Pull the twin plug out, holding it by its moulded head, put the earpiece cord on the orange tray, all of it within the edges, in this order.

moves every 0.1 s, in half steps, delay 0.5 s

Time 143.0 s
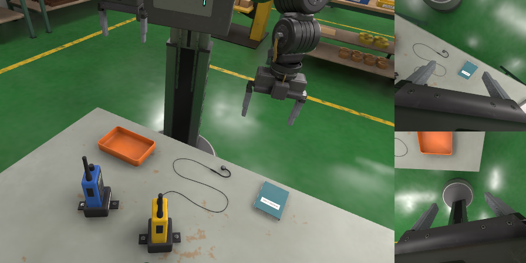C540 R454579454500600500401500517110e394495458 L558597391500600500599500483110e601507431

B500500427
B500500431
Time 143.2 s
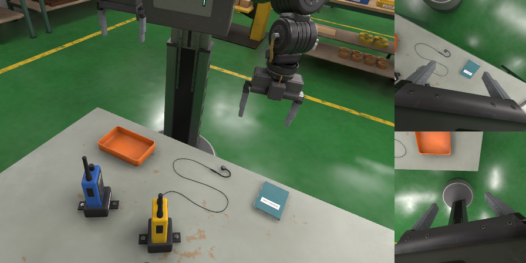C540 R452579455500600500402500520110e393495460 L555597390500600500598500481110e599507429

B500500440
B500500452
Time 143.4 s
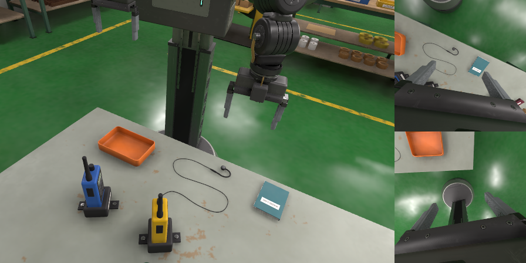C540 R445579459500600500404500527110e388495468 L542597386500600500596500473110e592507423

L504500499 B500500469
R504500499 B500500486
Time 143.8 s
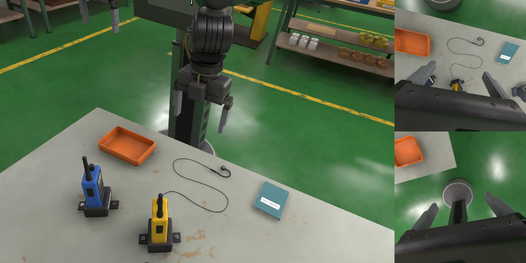C540 R430579472500600500411500546110e376495492 L510597381500600500589500454110e566507407

hold
R500500500 L498500501
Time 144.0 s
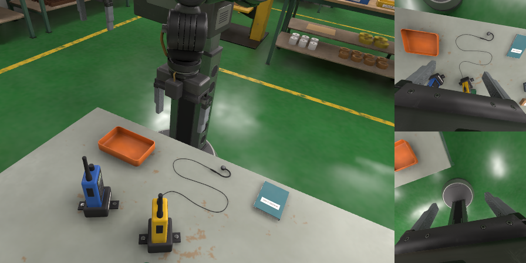C540 R426579477500600500414500551110e373495501 L500597381500600500586500449110e556507402

hold
hold
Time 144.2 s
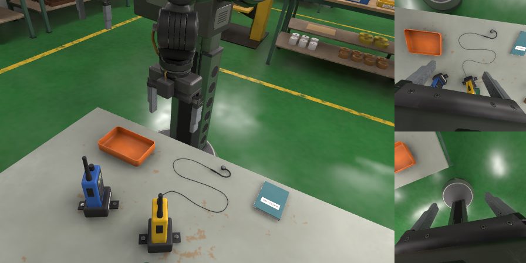C540 R425579478500600500415500553110e372495505 L498597380500600500585500447110e553507401

hold
hold
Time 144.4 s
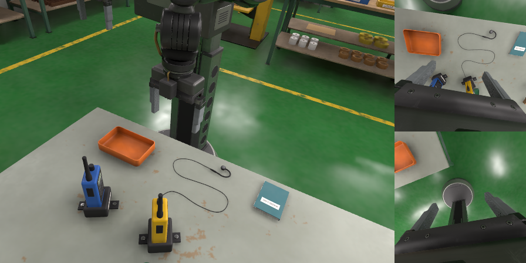C540 R426579477500600500415500552110e372495504 L499597380500600500585500448110e553507401

L499502496499508498460
L496504493498520494460
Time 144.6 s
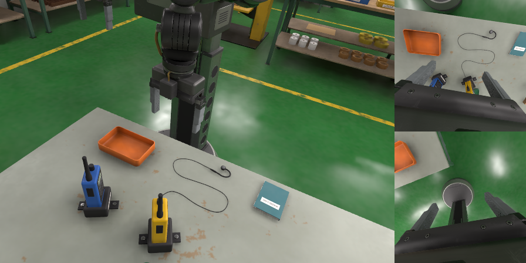C540 R426579477500600500415500552110e372495504 L499597380500600500585500448110e554507401

L494510485497536490460
L492514477496552485500
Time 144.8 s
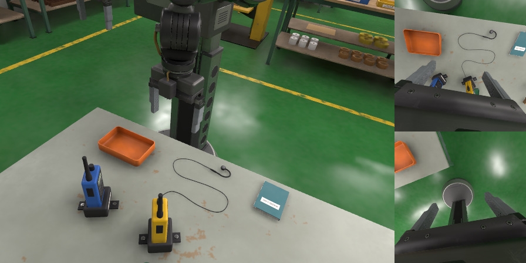C540 R426579477500600500415500552110e372495504 L499597380500600500585500448110e553507401

L492520469495568481460
L490522465496576478460e424494504
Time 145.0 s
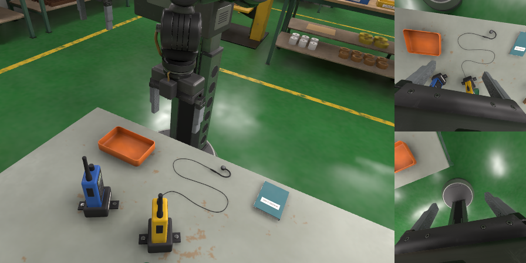C540 R426579477500600500415500552110e372495504 L499597380500600500585500448110e553507401

L492526463496582476464e427496507
L491526461494584477500e439506504
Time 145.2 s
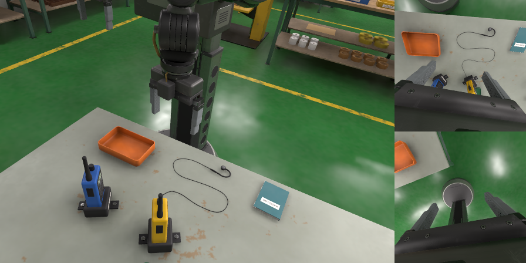C540 R426579477500600500415500552110e372495504 L499598379502600500581498441102e552507401

L496528462494584477500e454522498
L496528462494584477500
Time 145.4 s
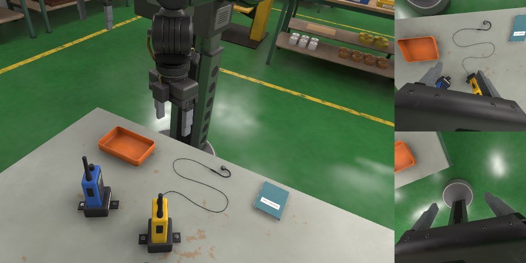C540 R426579477500600500415500552110e372495504 L498599377507600498569494428073e548507400

L496532464494584477500e474528495
L496532462494584477500e482528495
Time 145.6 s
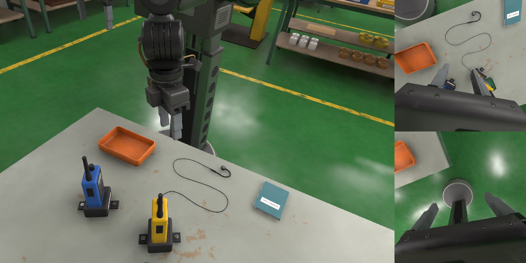C540 R426579477500600500415500552110e372495504 L497601374513599494548489413044e541507401

L496532464494584477500e494532491
L496532464494586477500e503536489
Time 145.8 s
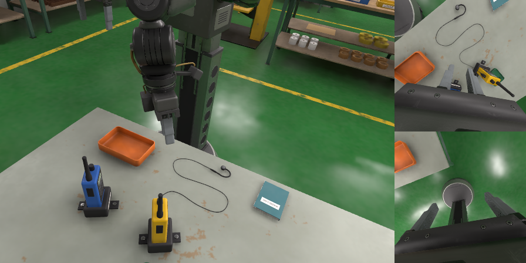C540 R426579477500600500415500552110e372495504 L496604370518598488521484404030e535507401

L497532466494586477500e517542485
L499534465496584476500e527546484
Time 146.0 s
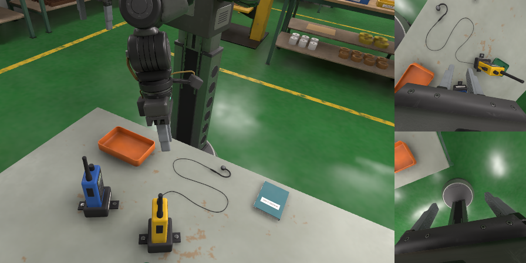C540 R426579477500600500415500552110e372495504 L496607366521596481494482402030e531509401

L499534467494582479500e533546485
L498532469494578479500e540542487
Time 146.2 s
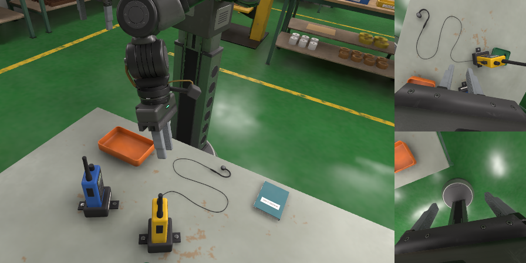C540 R426579477500600500415500552110e372495504 L496610363522594474466482408030e529512400

L497528474495570481500e541538489
L498522478495560483500e537538490
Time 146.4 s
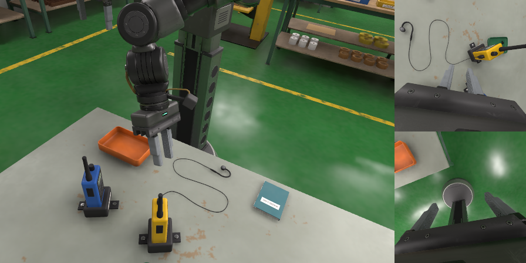C540 R426579477500600500415500552110e372495504 L495613360520592466441484421030e529515400

L500518484497544488500e533530493
L499512490498530492500e528520496
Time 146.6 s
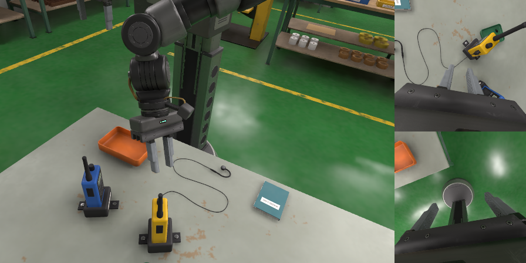C540 R426579477500600500415500552110e372495504 L495617356516590458417489445030e533521397

hold
hold
